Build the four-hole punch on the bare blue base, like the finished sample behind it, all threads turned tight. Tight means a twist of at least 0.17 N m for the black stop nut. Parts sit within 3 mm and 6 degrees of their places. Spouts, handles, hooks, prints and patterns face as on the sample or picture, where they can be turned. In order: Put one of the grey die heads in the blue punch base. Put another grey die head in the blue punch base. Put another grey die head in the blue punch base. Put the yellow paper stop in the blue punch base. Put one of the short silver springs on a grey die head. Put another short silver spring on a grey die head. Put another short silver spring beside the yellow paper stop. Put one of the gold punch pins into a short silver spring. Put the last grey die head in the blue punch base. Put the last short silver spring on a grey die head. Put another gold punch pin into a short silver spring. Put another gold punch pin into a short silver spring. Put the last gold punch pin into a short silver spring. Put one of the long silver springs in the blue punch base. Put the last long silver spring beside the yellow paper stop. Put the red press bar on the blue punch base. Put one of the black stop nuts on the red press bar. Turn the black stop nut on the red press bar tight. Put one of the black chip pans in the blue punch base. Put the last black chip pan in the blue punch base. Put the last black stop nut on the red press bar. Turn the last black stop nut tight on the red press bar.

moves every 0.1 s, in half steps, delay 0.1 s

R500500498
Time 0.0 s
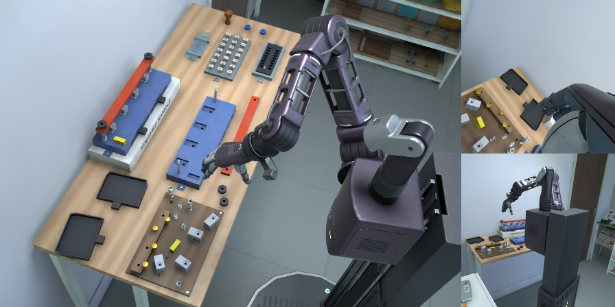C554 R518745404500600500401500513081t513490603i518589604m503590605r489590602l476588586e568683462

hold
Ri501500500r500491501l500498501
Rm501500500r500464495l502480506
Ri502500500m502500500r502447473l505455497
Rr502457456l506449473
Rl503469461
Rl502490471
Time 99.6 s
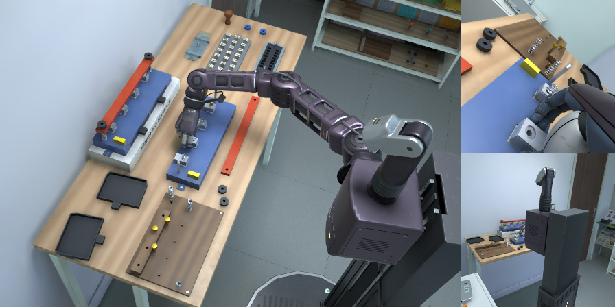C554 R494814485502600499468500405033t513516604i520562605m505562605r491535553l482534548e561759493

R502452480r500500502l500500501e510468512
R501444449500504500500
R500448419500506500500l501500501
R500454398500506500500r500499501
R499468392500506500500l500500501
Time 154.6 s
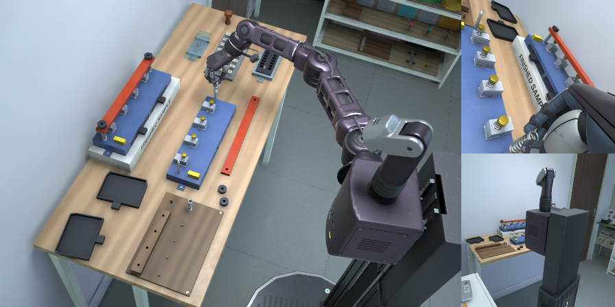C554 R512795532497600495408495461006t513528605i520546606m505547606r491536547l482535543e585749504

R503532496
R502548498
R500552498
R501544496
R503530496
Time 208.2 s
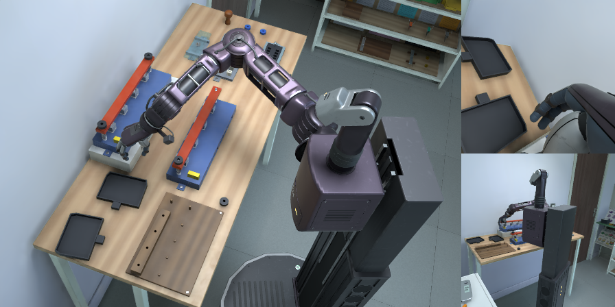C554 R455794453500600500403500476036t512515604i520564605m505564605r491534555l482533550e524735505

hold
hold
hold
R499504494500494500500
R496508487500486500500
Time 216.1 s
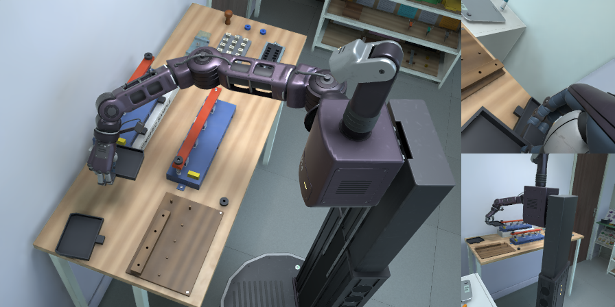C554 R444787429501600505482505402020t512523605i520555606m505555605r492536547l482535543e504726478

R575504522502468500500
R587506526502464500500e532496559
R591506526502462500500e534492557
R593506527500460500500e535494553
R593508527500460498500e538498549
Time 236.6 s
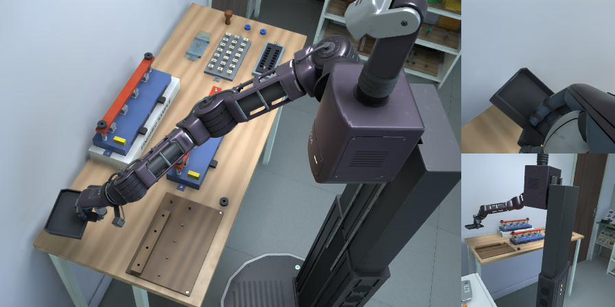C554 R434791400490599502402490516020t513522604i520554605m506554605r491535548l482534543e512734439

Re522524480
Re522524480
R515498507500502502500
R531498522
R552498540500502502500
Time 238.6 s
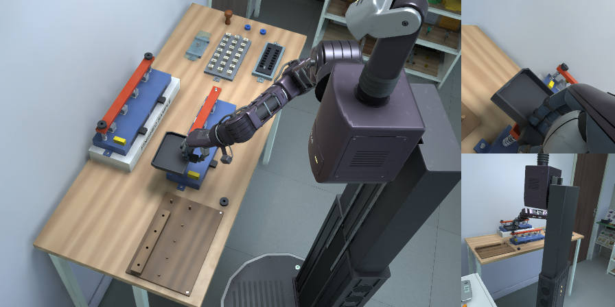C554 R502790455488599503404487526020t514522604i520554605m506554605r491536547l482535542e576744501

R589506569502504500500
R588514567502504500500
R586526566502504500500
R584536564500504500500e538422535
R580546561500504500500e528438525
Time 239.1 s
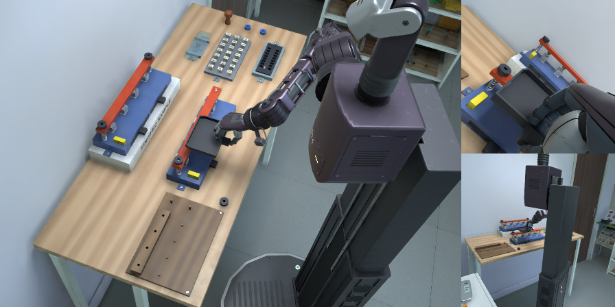C554 R525794473487599504405486529020t514522604i520554605m506554605r491536547l482535542e591723514

R577556560e528460511
R573564558502504500500e537484497
R570568553t501518494m499492497e541500485
R566572548502504500500e543514477
R557572543
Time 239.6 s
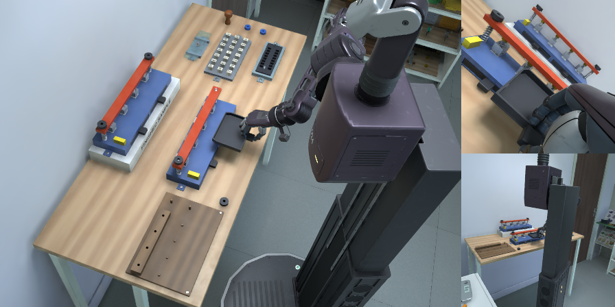C554 R544810488486599504406486531020t514522604i520555605m505554605r491536547l482535542e601719513

R541564532
R522548516
R507528505
hold
hold
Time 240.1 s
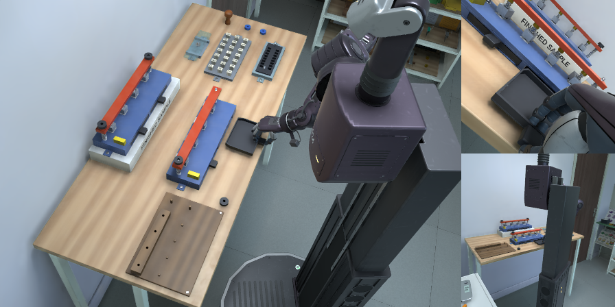C554 R552823494486599505406486532020t514522604i520555605m505554605r491536547l482535542e605725508

Rt500517495i498490497
hold
hold
hold
R496498497
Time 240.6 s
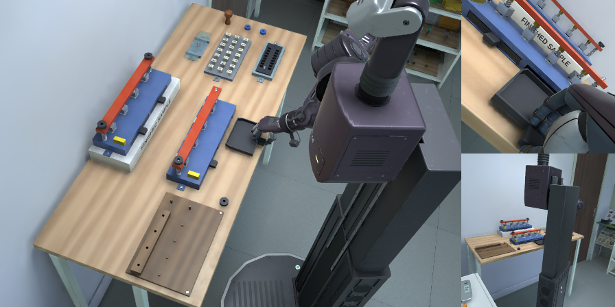C554 R552823494487599505406486532020t513522604i519555605m505555605r491536547l482535542e605725508

hold
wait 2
R496500499
R492500501
R489502502
R487502504
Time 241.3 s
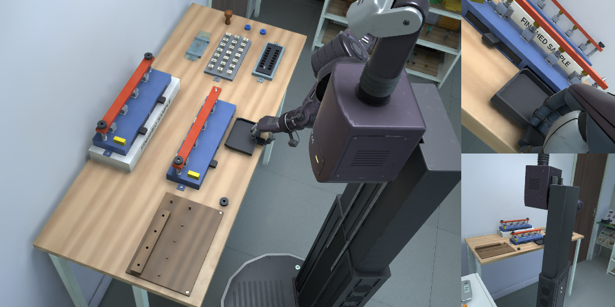C554 R550823495486599505406486532020t513522604i519555605m505554605r491536547l482535542e605725508

R487504504498500500500
R487502504
R487502502
R487500502
R487500502
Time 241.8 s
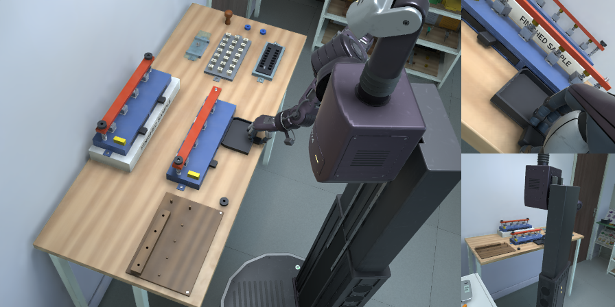C554 R548824496487599504406486532020t513522604i519555605m505554605r491536547l482535542e603726508

R487498502
R487498502
R489498502
hold
hold
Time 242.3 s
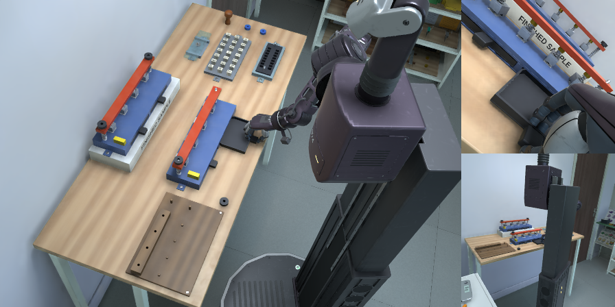C554 R545824497487599504406486532020t513522604i519555605m505554605r491536547l482535542e602726509

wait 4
R499500496
hold
R498500498
hold
hold
R485498503
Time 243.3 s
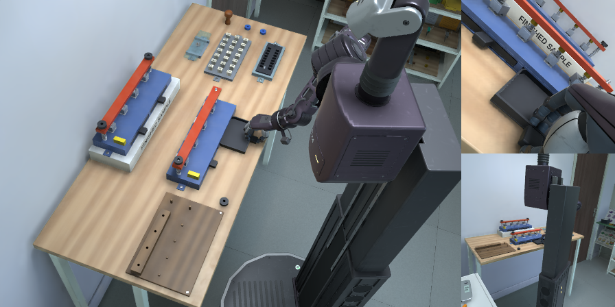C554 R545824497487599504406486532020t513522604i519555605m505554605r491536547l482535542e602727508

R470498509
R457500513
R453500514
R457498511e470504509
R468498508
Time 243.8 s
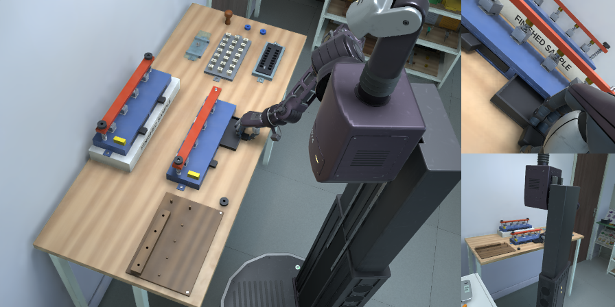C554 R536824500487599504406486532020t513522604i519555605m505555605r491536547l482535542e596728510

R483498503
hold
R498498498
hold
hold
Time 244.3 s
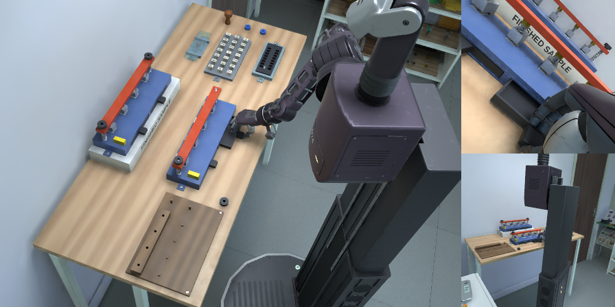C554 R534824501487599504406486532020t513522604i519555605m505554605r491536547l482535542e595728510

R498500498t501509498i500495499m500496499
Rt499500500i500499500m500499500
Rt500498500i500502500m500502500
Rt500496500i500504500m500504500
Rt500495500i500507500m500507500r500500501l500500501
Rt500496500r500498505l500499502
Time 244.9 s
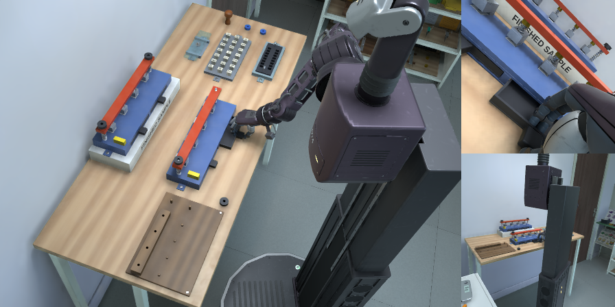C554 R534824501487599504406486532027t512519604i520558605m505558606r491536547l482535542e595728510

Rt500499500i500503500m500503499r500499504l501498505
Rr500498504l500499503
R496490499497500491500r500500504
R494476499494502479500r500500504l500500501
R507470497492502474500
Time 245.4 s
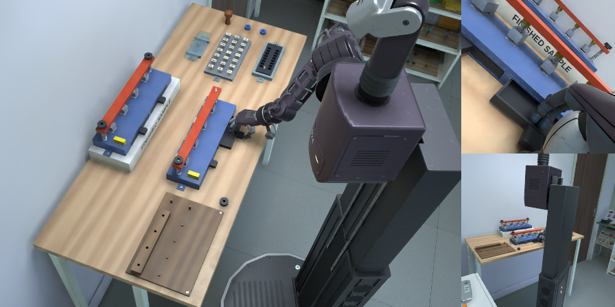C554 R534822501490599503406490532033t512517604i520562605m505562605r492534553l481534546e591725513

R528478489l500500501
R551494479l500500501
R568506474l500500501
R561518476l500500501
R531526487l501500501
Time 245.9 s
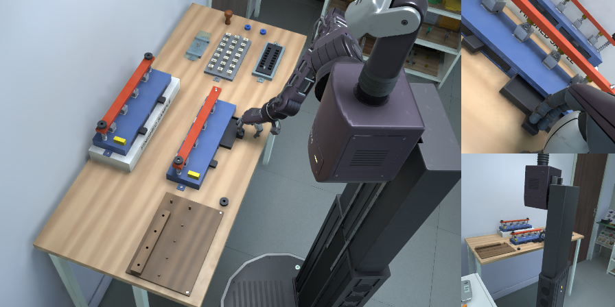C554 R545820497500600500406500533033t512517604i520562605m505562605r492534555l482533548e595721514

R500524498l501500501
R479512506
R466502510l500500501
R457498513
R459498511e468502508
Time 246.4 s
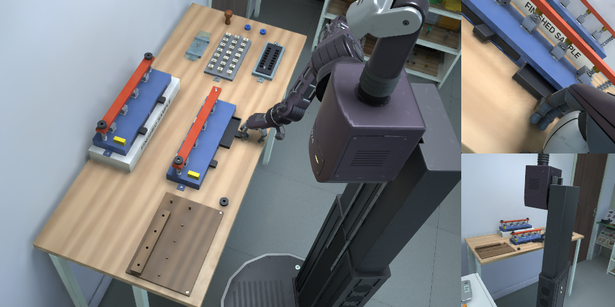C554 R543824498500600500406500533033t512517604i520562605m505562605r492534555l482533549e593724513

R464500510
R472500509
R479500504
R486498501
R492498501m500503501
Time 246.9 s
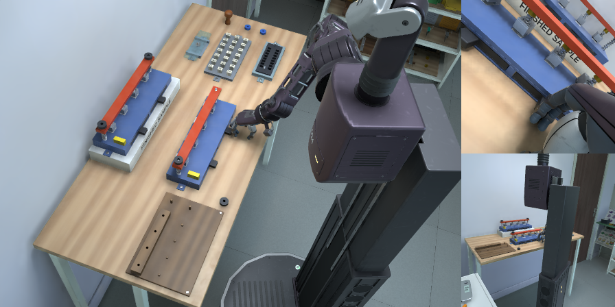C554 R536824500500600500406500533031t512517604i520562605m505558604r492534555l482533550e589724514

R502498498m500505502
R518494493m500506502
R522494490
R514496492m500501500
Rm500499499
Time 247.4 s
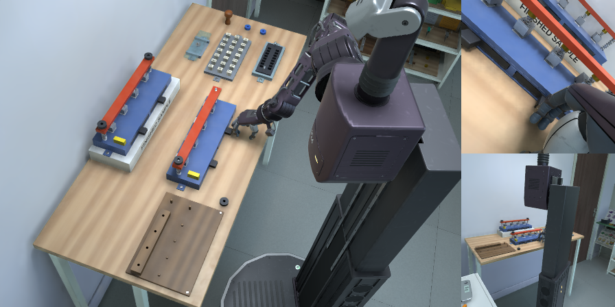C554 R539823499500600500406500533034t512517604i520562605m505564606r492534555l482533550e591723514

hold
hold
R499482496t500498500i500502500m500501500
R498464489
R490458464500496500500
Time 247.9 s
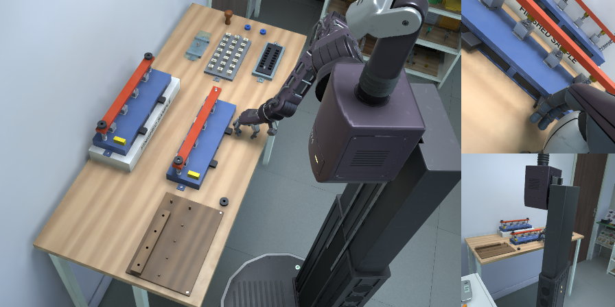C554 R539819499500600500406500533035t512516604i520563606m505563605r492534555l482533550e590720516

R480462431500492500500m500501500
R474466408500488498500
R471472401500488498500
R472480397500488500500e490544478
R472488397500488500500
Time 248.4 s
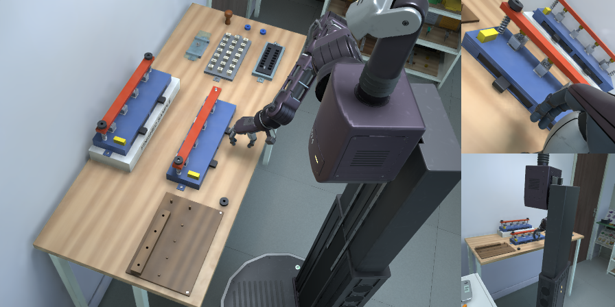C554 R533811477500600500403500525037t512515604i520564606m505564605r492534555l482533550e587725514

R470494397500486500500
R470500397498486500500
R470506395498488500500
R472510397500488500500
R473514404500488500500e476564439
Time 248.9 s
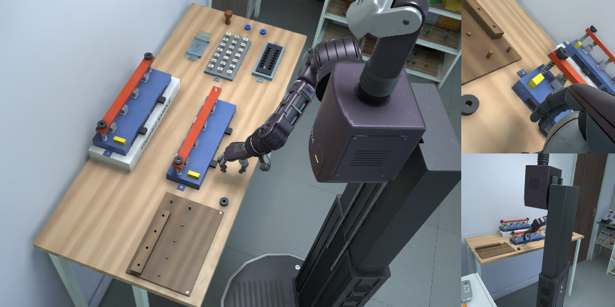C554 R526812451500600500401500513037t512515604i520564606m505564605r492534555l482533550e585744500

R477514415500490500500e475552445
R481512434500492500500e479538456
R488508455
R494504479
hold
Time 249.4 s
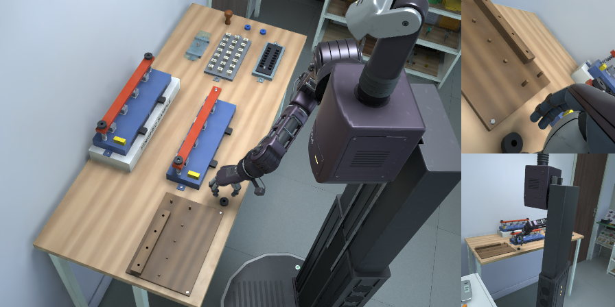C554 R521815436500600500400500508037t512515604i520564606m505564605r492534555l482533550e581753490

hold
hold
hold
R500514498500498500500
R500526498
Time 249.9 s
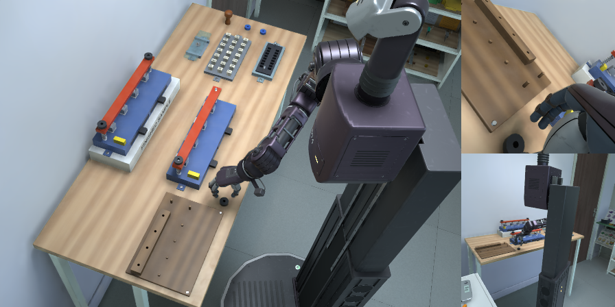C554 R521815436500600500400500507037t512515604i520564606m505564605r492534555l482533550e581753489

R500538498
R500540498
R500534498
R498524498
R498512498
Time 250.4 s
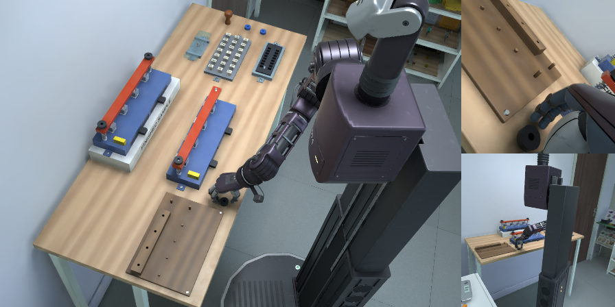C554 R522824436500600500400500507037t512515604i520564606m505564605r492534555l482533550e581755486

hold
hold
Rt500505500i500494500m500495500
hold
Rt500505500i500494500m500495500
Rt500504500i500494500m500495500
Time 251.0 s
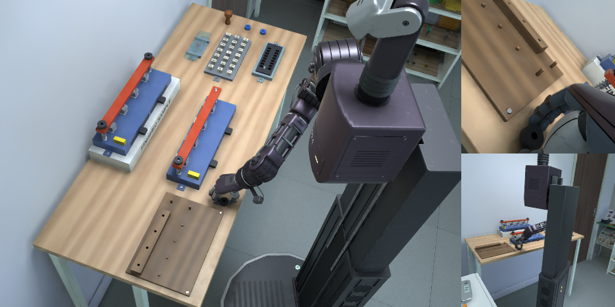C554 R522825436500600500400500507027t512519604i520558606m505559605r492534555l482533550e581755486

Rt500504500i500494500m500495500
Rt500504500i500494500m500495500
Rt500499500i500499499m500495500
Rt501502500i500497499m500499500
Rt501508499i499495499m500499499
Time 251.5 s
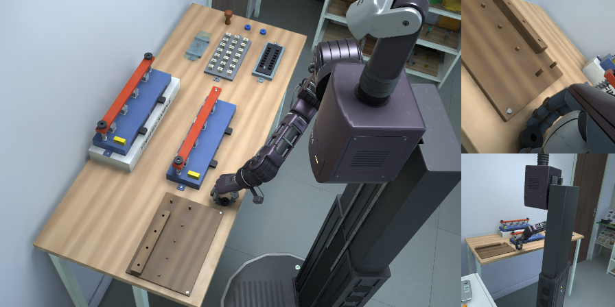C554 R522825436500600500400500507022t512519605i520554605m505554606r492534555l482533550e581755486

Rt501513497i499494499m500498498r500500497l500500498
R498498498t501513497i499493498m500496498l501500498
R498482498t502513497i499492498m500495499
R499464504i499491498r500500498l501500498
R497454528m500495498r500500498
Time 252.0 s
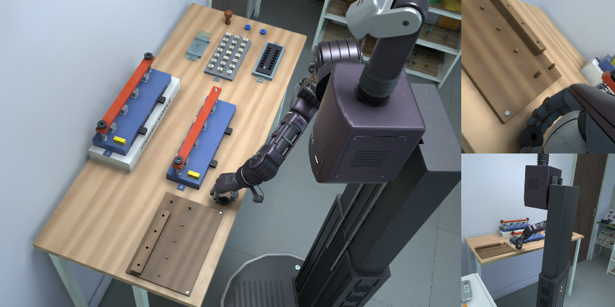C554 R522821436500600500400500507020t512522605i521554606m505554605r492534552l483533547e581754488

R494450556m500495498r500500498l500500498e493456562
R490452579500502502500t502513497r500500498l500500498e490440577
R489458594r500500498
R489466598t502514496i498491497r500500498l500500498
R488472599500502500500
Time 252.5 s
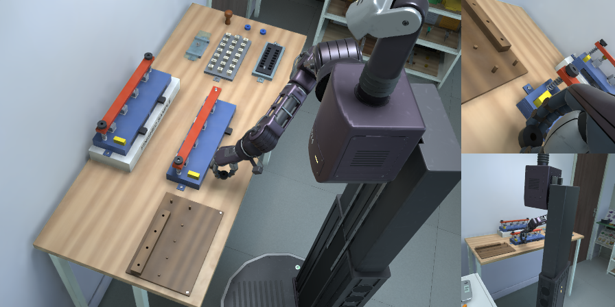C554 R519810457499600500400499508020t512521605i521554606m505554605r492534549l482533544e580739506

R488476599
R488478601502502500500r500501499l500501499
R488478603
R488478603502502502500
R490478602
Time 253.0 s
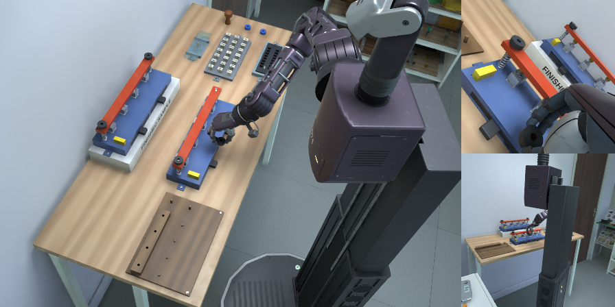C554 R516804484499600500400499509020t512521605i521554606m505554605r492535548l482534543e577717519

R490480602500502500500r500501499l500501500e473420526
R488480601500502500500
R488482603
R490484604502502500500
R490486602
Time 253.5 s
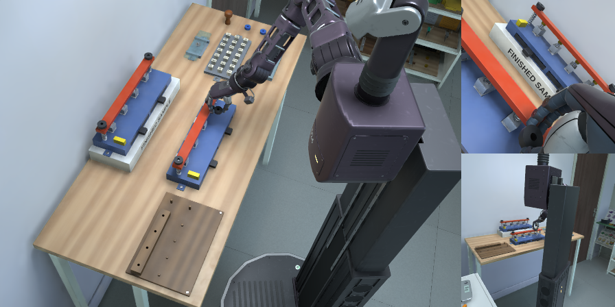C554 R513799511498600500401498511020t512521605i521554606m505554605r492536547l482535543e570699524

R489492596502502502500
R490496588
R494500568
R498502544500504500500t503514496r499501500
R498502520
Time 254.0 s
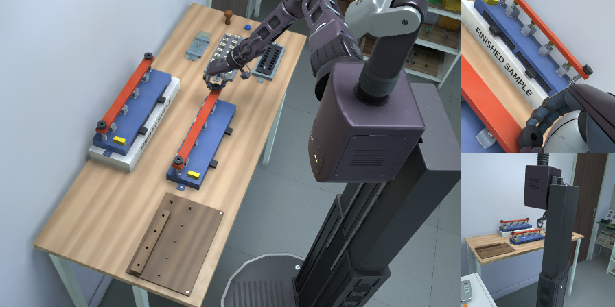C554 R511798532497600500401497512020t512521604i521554606m505554605r492536547l482535543e573701523

R499500504502500500500
hold
hold
hold
hold
R501502496498500500500
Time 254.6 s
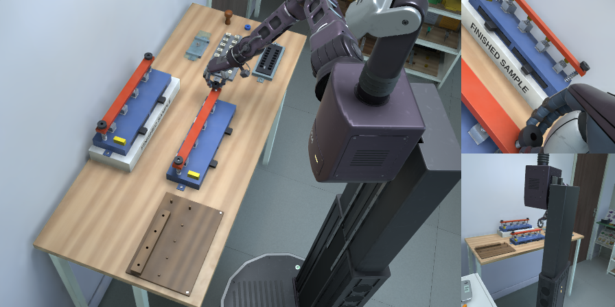C554 R511799533497600501401497512020t512521604i521554606m505554605r491536547l482535543e573701523

R503506494496500499500
R503508494
R501508496
R499510496
R499510496
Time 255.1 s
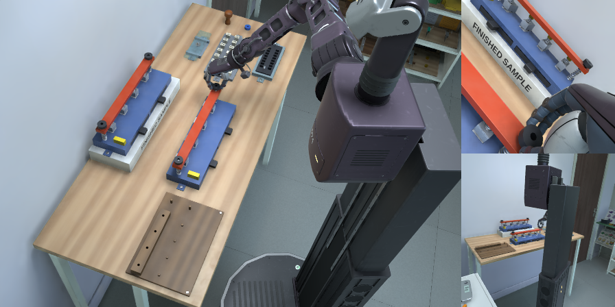C554 R512801532497600499401498512020t512521604i521553606m505553605r491536547l482535543e575704523

R500498498
hold
hold
hold
hold
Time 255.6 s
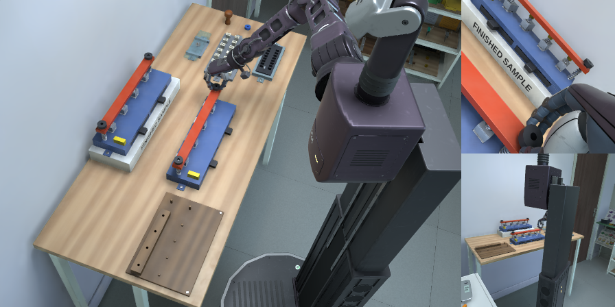C554 R512801532498600499401498512020t513521604i521554606m505553605r491536547l482535543e575704523

hold
Rt502510498i499493498m500497499
Rt501503500i499498500m500499500
Rt500499500i500501500m500501500
R499500496t500497500i500503500m500503500
Rt500495500i500505500m500505500
Rt500492500i499511499m500510500r500498502l501498502
Rt500496500i499508499m500508500r500499502l500499502
Rt500499500i500504499r500498505l500499503
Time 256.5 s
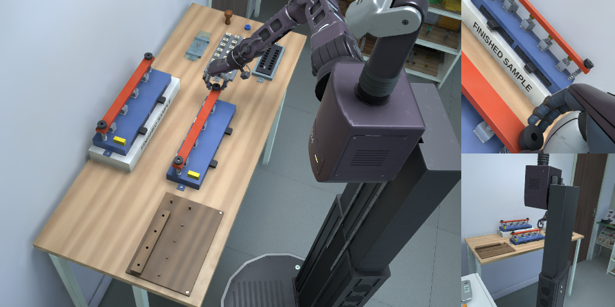C554 R512801532498600499401498512035t512514605i520562606m506561605r491535548l482534544e575704523

R498498498500498500500m500501500
R499500496500486500500t500501500i500499500
R501502496502472498500r500500502l501498503
R504502499502466498500l501499503
R502502498502466498500r500500502l501500503
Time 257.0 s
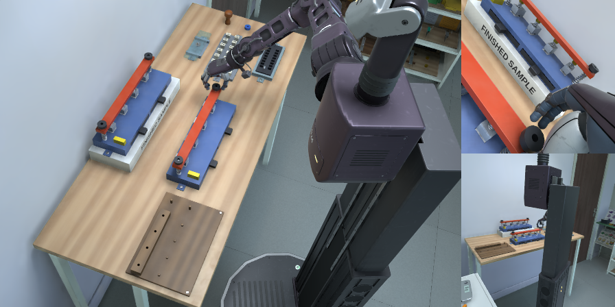C554 R512801532498600499400498499037t512515605i520564605m506564605r491534553l482533548e581711521

R503504496500466498500r500500502l500500501
R500504498500466498500l500500501
R502502511500478498500
R508500526
R516498533
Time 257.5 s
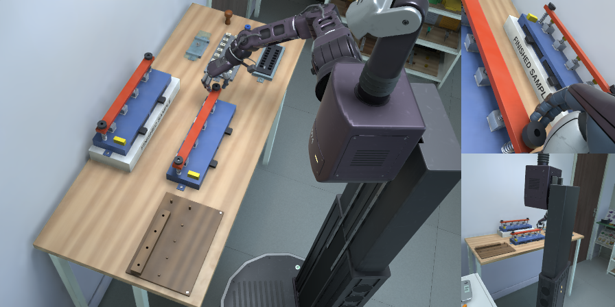C554 R513802534500600499403500474037t512515605i520563605m506564605r491534555l482533550e582719518

R525498529
R534498512
R540498493
R535500474i500494500
R526500458i501492500e529494497
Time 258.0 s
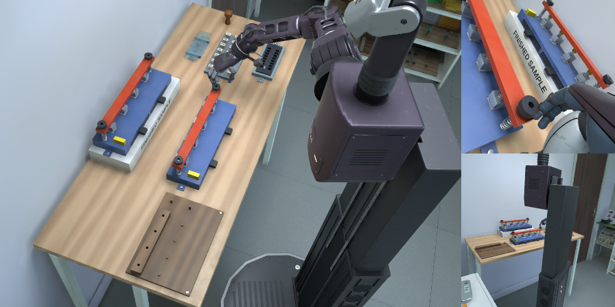C554 R519802539500600500403500475038t512515605i518567605m506564605r491534555l482533550e587718517

R517500450i503497500
R507504450
R489504449i502502500m502506501
R469502456i501502500m502513503
R453502479i500502500m502517504
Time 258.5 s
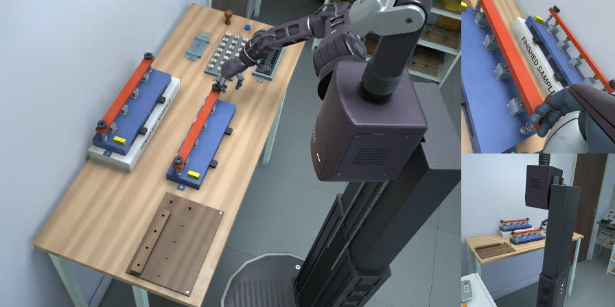C554 R523802529500600499403499475030t512515605i520562605m505552602r491534555l482533550e590715518

R448500505m502515503
R466500520m501507501
R485498528i500501500m499500500
R493498529m499495499
R495496530
